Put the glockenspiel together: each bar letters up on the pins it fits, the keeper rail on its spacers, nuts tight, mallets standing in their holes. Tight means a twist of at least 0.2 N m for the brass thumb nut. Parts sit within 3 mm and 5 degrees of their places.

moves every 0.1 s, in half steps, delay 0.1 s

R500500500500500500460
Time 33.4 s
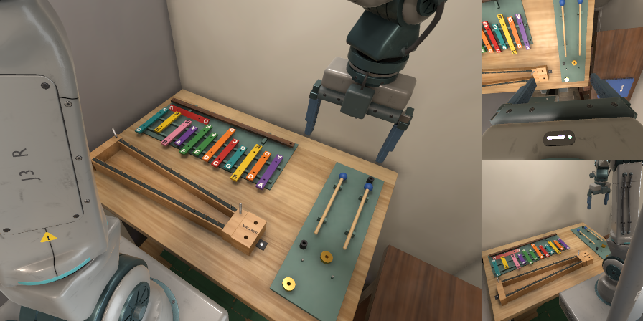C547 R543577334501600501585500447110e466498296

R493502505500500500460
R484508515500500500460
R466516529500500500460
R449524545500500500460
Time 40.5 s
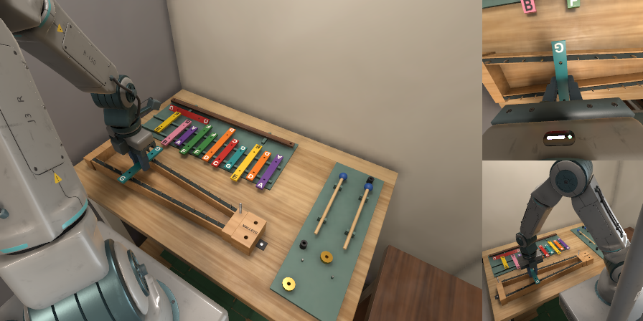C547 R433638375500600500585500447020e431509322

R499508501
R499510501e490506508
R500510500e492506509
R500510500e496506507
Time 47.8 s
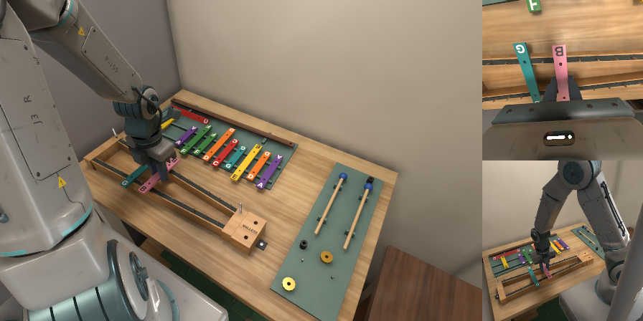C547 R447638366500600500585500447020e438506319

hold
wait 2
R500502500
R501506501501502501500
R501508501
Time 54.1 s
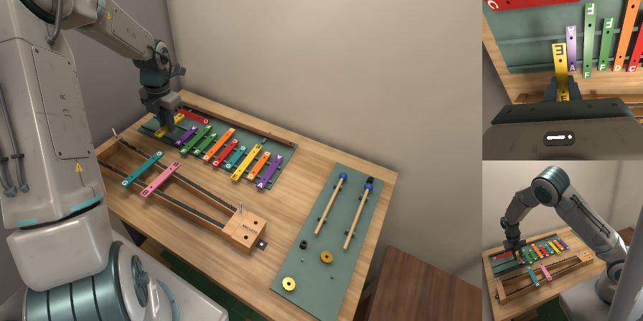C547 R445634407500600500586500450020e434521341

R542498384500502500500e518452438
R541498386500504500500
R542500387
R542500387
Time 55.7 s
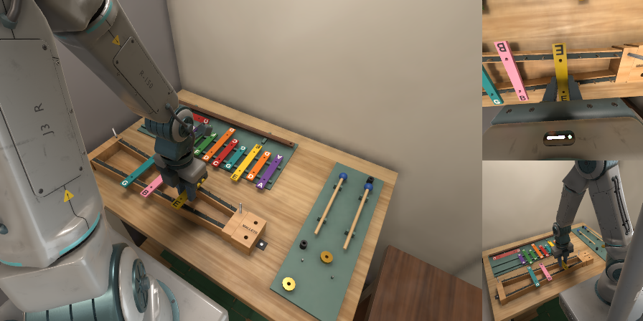C547 R467637351501600500585500447020e449501312

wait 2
R500500500
R503504500500500503500
R503508500
R503510500
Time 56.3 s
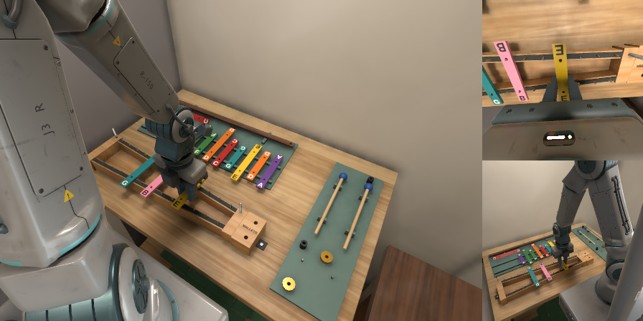C547 R467638351500600500585500447020e450502313

R500512500
R500512500
R500510500
R500510497
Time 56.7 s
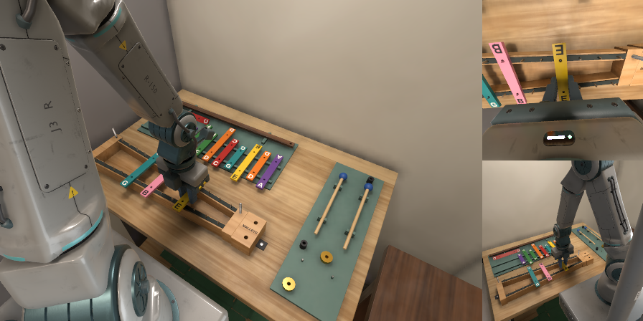C547 R468640351499600500585501447020e450503315

R500512497
R500510500
R500506500
hold
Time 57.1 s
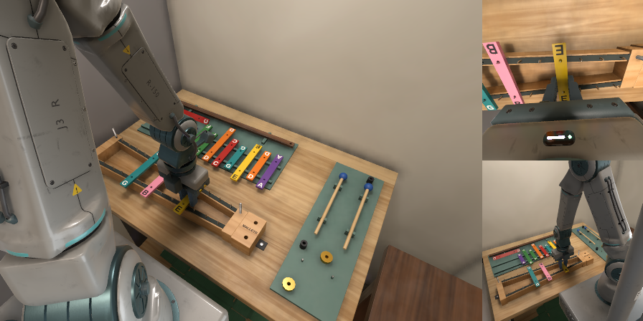C547 R468642351499600500585500447020e451504318

hold
R500500500
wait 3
R500500500500500500510
R500500500500500500504
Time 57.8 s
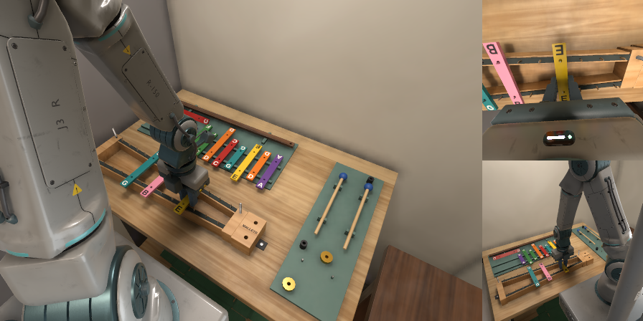C547 R468642351499600500585501447021e451504318

hold
hold
R500496500
R500484500
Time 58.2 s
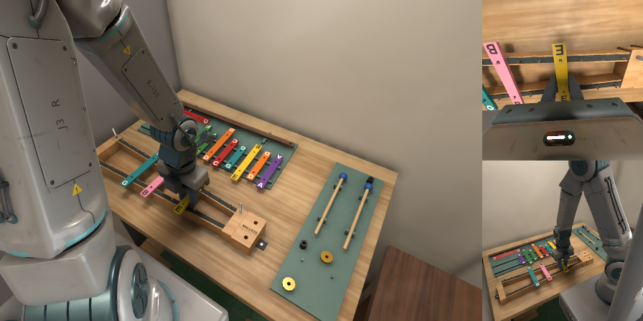C547 R468642351499600500585501447024e451504318

R499470513500502500500
R496460540500508500500
R491462573500520500503
R489480603499536499500
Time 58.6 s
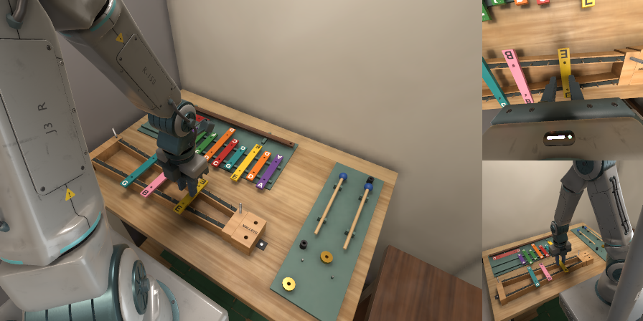C547 R467635356499600500582501443026e449502314

R487496620499552499500
R484502625500562500500
R485500624501568499500
R487500620501570499500
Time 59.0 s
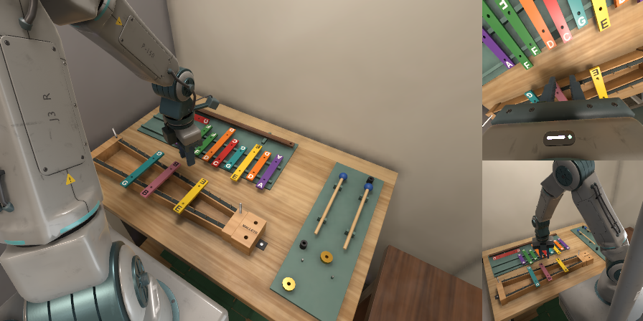C547 R464634381500600500554500416027e442509325

R485502616500570500500
R488502613500570500500
R488500615501570499500
R488500621501570499500e468580565
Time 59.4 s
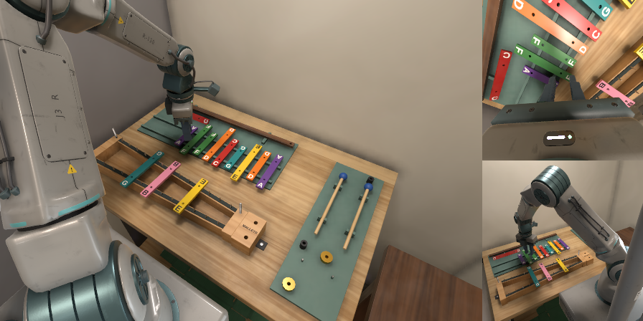C547 R460634406500600499505499400027e433521340

R487502623501568499500
R485502624501560499500
R489506617503548500500
R492516595503532500500
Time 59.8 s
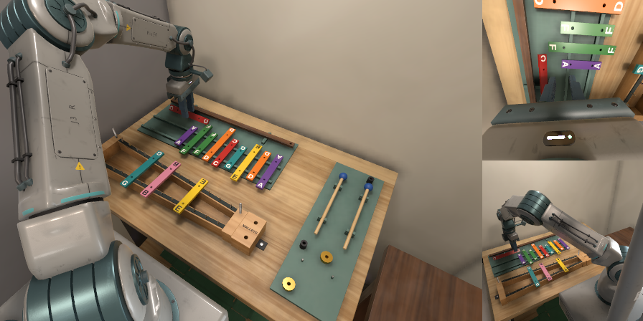C547 R456634432500600499459499409027e429540355

R495526568503516500500
R498528536503506500500
R502524510
R503514500501500501500
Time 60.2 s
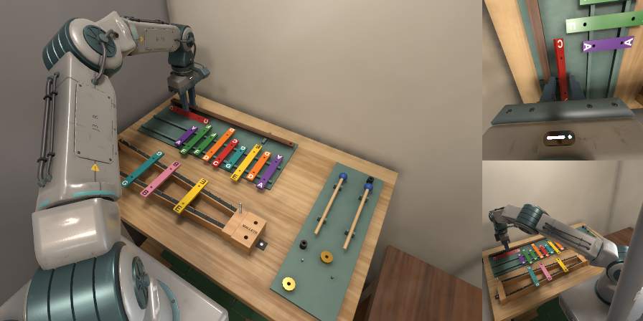C547 R455639444500600500449500414027e433555363

R501506499
hold
hold
R500510500
R500520500
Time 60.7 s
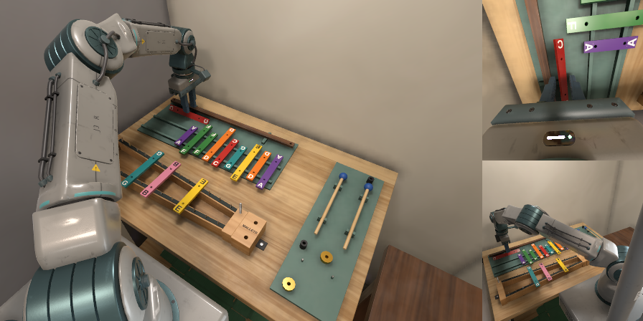C547 R455641444500600500449500414027e433555364

R501528499500498500500
R501528499
R501524499
R501516501
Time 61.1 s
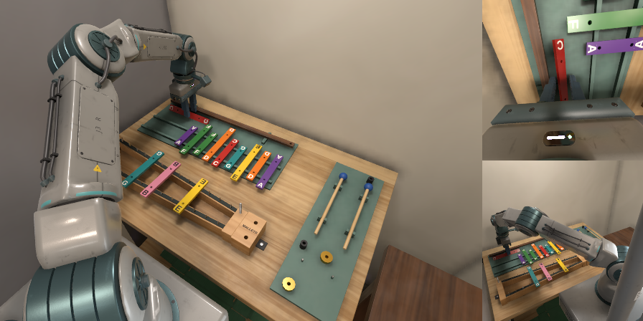C547 R455646444500600500450500413027e433558365

R500508500
hold
R494500492
R492500485
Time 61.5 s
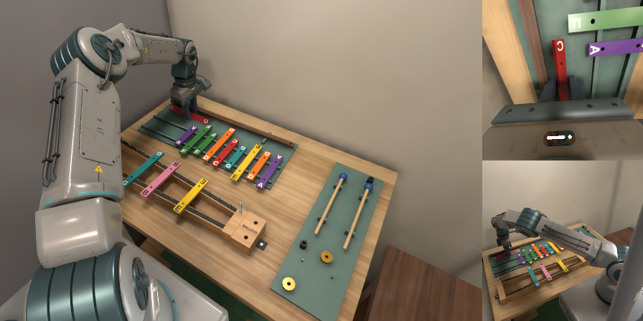C547 R455648444500600500450500413027e433559365

R490500481
R491500484500500500503
R496498496
R505500507
